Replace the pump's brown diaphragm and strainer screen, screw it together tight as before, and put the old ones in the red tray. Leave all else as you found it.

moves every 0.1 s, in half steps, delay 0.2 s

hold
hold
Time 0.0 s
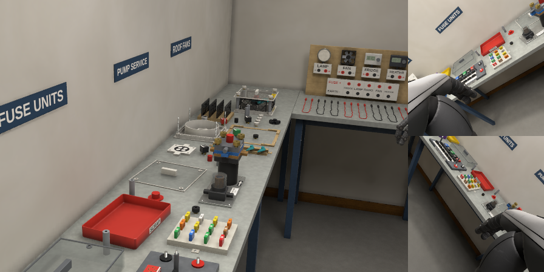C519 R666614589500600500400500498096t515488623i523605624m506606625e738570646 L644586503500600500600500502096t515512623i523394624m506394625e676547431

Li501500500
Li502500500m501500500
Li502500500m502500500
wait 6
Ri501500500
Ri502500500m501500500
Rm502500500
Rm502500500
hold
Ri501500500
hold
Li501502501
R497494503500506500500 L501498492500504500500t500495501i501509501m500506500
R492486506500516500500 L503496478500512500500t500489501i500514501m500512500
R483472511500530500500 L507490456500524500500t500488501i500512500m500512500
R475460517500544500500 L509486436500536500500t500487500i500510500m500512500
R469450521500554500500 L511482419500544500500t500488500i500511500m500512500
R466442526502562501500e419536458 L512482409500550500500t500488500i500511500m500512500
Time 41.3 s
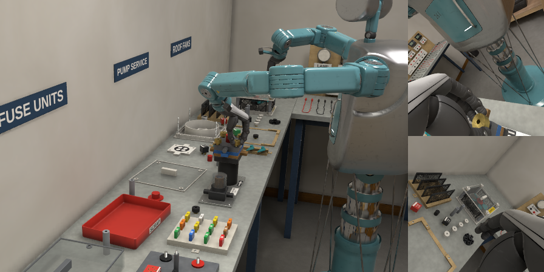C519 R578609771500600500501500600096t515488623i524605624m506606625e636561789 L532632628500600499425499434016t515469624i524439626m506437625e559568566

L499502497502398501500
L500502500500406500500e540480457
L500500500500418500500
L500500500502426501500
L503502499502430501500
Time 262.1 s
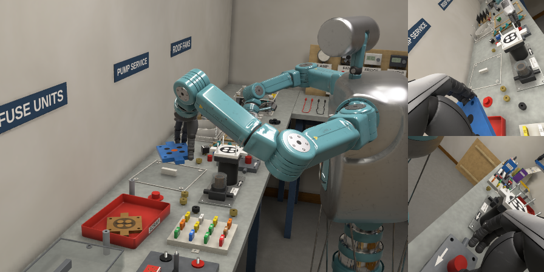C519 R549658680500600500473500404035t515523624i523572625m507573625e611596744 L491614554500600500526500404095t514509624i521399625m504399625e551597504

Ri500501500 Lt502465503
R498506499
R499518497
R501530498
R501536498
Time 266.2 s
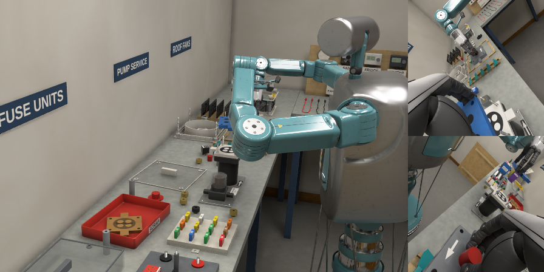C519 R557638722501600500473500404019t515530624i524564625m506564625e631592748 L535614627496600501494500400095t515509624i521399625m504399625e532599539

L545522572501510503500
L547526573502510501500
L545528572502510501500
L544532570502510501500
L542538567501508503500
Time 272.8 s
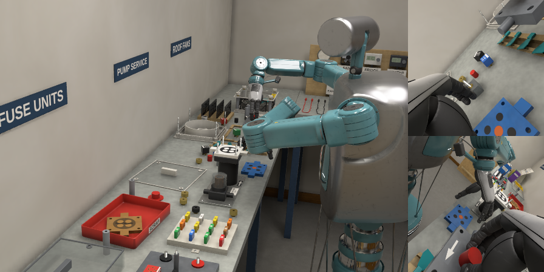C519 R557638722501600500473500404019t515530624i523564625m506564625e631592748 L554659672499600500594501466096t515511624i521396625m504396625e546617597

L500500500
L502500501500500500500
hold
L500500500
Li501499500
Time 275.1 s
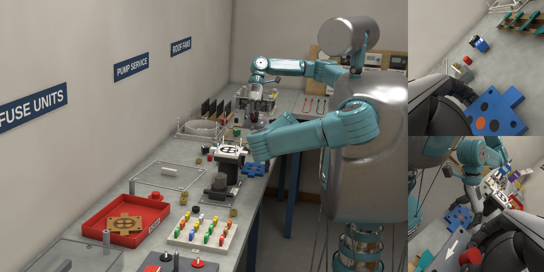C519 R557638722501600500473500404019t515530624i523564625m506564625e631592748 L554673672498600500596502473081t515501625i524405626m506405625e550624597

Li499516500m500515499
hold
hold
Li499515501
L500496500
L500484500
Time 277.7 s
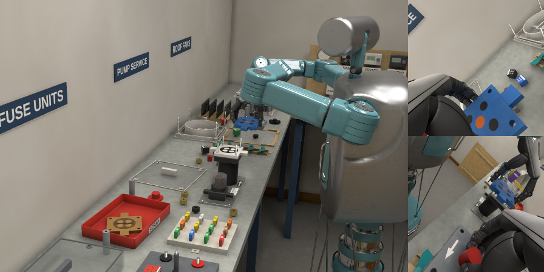C519 R557638722501600500473500404019t516530624i524564625m506564625e631592748 L544625668499600500596501473078t515498626i524405626m506405625e542578594

L471442462e499446453
L470444458500498500500
L470452452
Rt501514496 L468468445
L469488441
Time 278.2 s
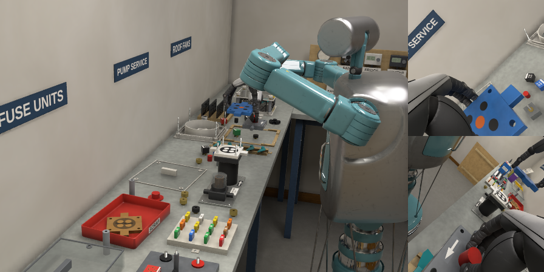C519 R557638722501600500473500404019t516530624i524564625m506564625e630592748 L536610659499600501596501473078t515498626i524405626m506405625e541564582

L471506442
L476524447
L479544455e485520452
L484558465e487522464
L493564478
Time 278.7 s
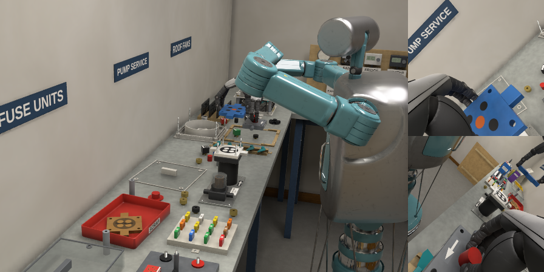C519 R557638722501600500473500404019t515530624i524564625m506564625e631592748 L529610644499600501596502473078t515498626i524405626m506405625e536565567

L497562490
L498554495
L499544496
L499536497
L500526500
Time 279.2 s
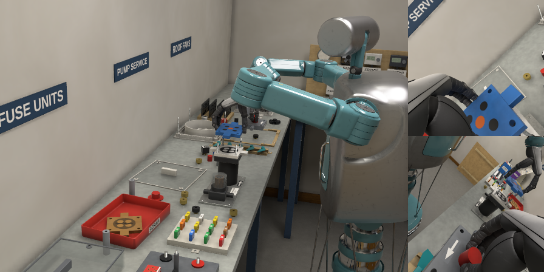C519 R557638722501600500473500404019t515530624i524564625m506564625e631592748 L527626640499600501596501473078t515498626i524405626m506405625e533572562

hold
hold
hold
L500500500498500499500
L499504502496500501500
L499508502496500501500t502471499
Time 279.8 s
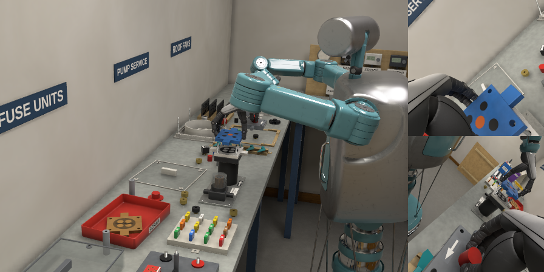C519 R557638722501600500473500404019t515530624i524564625m506564625e631592748 L527630640499600500596501473078t515498626i524405626m506405625e532575562

L500510500497500501500
L500510500
L500510500
L500510500
L500510500
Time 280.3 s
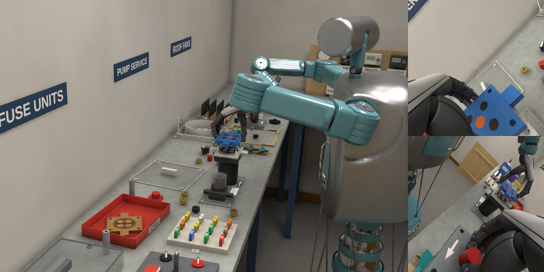C519 R557638722501600500473500404019t515530624i524564625m506564625e631592748 L527632640498600498596501473078t516498626i524405626m506405625e532576563

L502510501
L502510501
L501510498
L501510498
Rt500514496 L500510500
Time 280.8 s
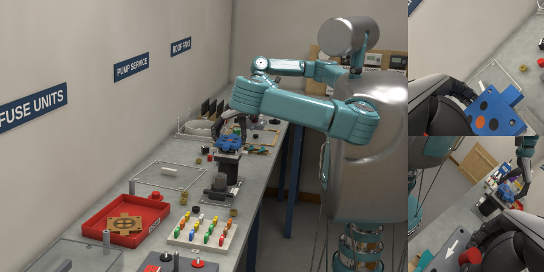C519 R557638722501600500473500404019t515530624i524564625m506564625e631592748 L527635640498600498596501473078t516498626i524405626m506405625e532577564

L500510500
L500510500
L500510500
L502510501
L502510501
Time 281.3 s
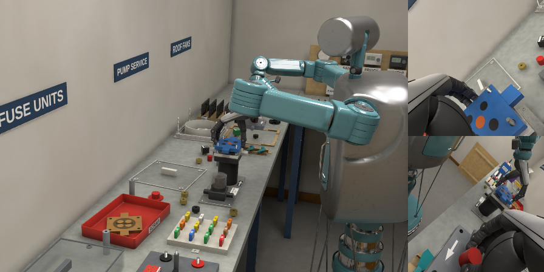C519 R557638722501600500473500404019t514530624i524563625m506564625e631592748 L527638640498600498596501473078t516498626i524405626m506405625e532579564

L500510500e500498500
L500512500
L501508498
hold
hold
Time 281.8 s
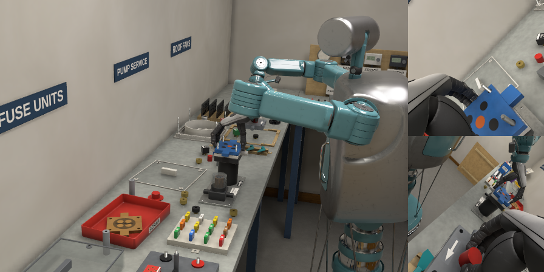C519 R557638722501600500473500404019t514530624i524563625m506564625e631592748 L527641640498600498596501473078t516498626i524405626m506405625e532580564

hold
Lt500486500i500508501m500507500
L500498500t501500500i500501500m500501500
Lt500501500i500499500m500499500
Lt500501500i500498500m500498500
Lt500501500i500498500m500498500
Lt500502500i500498500m500497500
Li500498500
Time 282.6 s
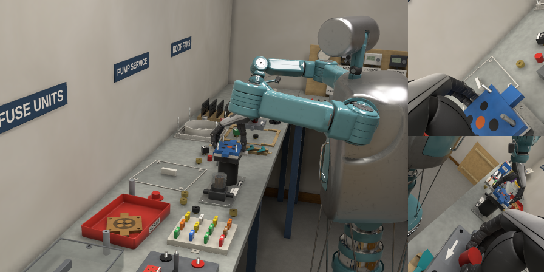C519 R557638722501600500473500404019t514530624i524563625m506564625e631592748 L527641640498600498596501473083t516501625i524403626m506403625e532580564

Rt502514496 Lt500502500i500498500m500496500
Lt500503500i500498500
R498490495 L500490500t500504499
R494476487 L500474500i500499500
R488462466e484484499 L500458500
R480456442e472480497 L501450498
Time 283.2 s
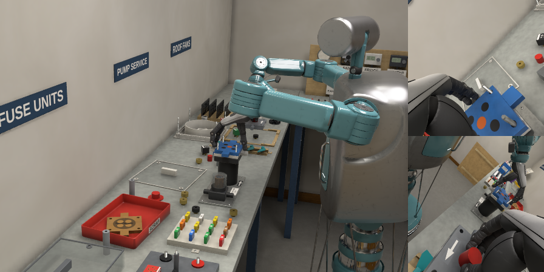C519 R557637722501600500473500404019t515530624i524563625m506564625e630592748 L527640640498600498596501473092t516506625i524399626m506398625e532580564

R470456422e464478494 L495444484t499501500
R465462410e455480491 L486442455
R465468404 L479446421
R466474402500502500500 L471456393
R463478403 L464468378501500498500
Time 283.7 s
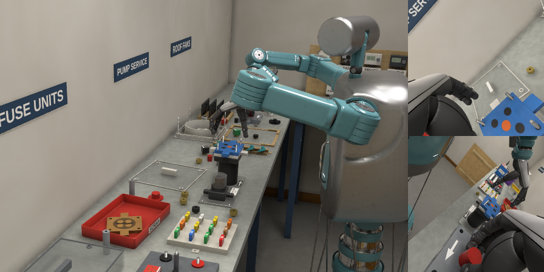C519 R550627704501600500473500404019t515530624i524563625m506564625e622587747 L525626634498600498596501473095t515508624i524399626m506398625e533573559

R462478402 L462474371e533506361
R463480403e460488486 L464478369e549510364
R463482403e430478463 L464482369e561520371
R462486402500500500500e426478456 L464486371501498498500e571530380
R460488402500502500500e430474451 L462486371e577532393
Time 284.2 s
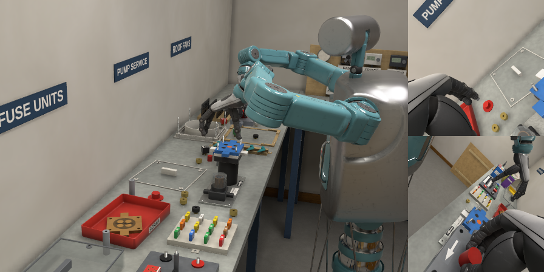C519 R541621678500600500472500404019t515530624i524563625m506564625e606583741 L516618601499600499596501473094t515508624i524399626m506398625e540573524

R463492403 L462488369
R466492402 L464488369
R465500405 L465492374
R465508410e445488439 L467494387501500498500
R475518432499502502500e459496452 L474496409
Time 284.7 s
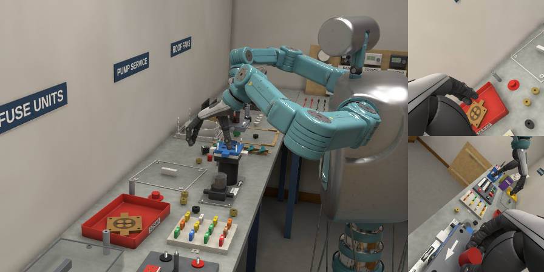C519 R531619652501600500472501404019t515530624i524563625m506564625e587578727 L507615567499600500597500474094t515508624i524399626m506398625e560582497

R486526466e479504476 L482498435
R497526490e493512496 L490498463
hold
hold
R500500500
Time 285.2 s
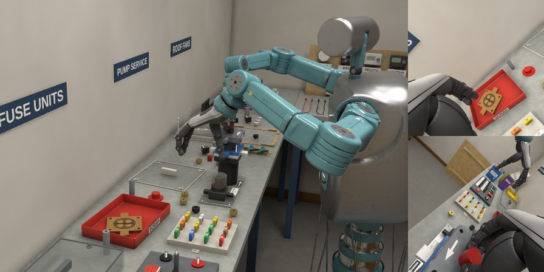C519 R527625640501600500471500404019t515530624i524563625m506564625e578578718 L502614548500600500597500474094t515508624i524399626m506398625e571587489

L500500500
Rt503514496
hold
hold
R500502500502498501500
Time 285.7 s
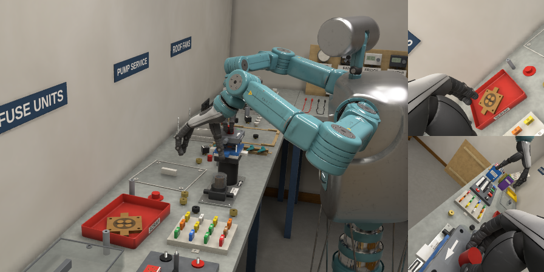C519 R527625640500600500471500404019t515530624i524563625m506564625e578578718 L502614548500600500597500474094t515508624i524399626m506398625e571587489

R500506500
R500508500
R500510500
R500510500
R500510500
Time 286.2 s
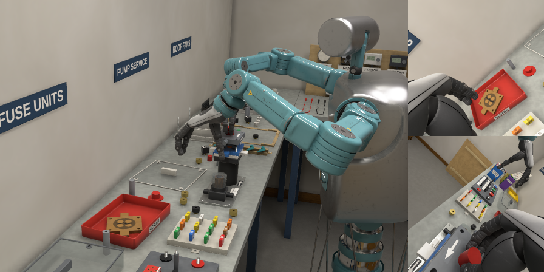C519 R527626640500600501472501404019t516530624i524563625m506563625e578579718 L502614548500600500597500474094t515508624i524399626m506398625e571587489

R500498500
hold
hold
hold
hold
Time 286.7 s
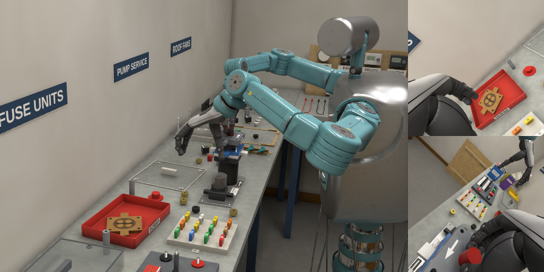C519 R527626640500600501471501404019t516530624i524563625m506563625e578579718 L502614548500600500597500474094t515508624i524399626m506398625e571587489

hold
R500494500
R500490500
R500490500
Rt501515496
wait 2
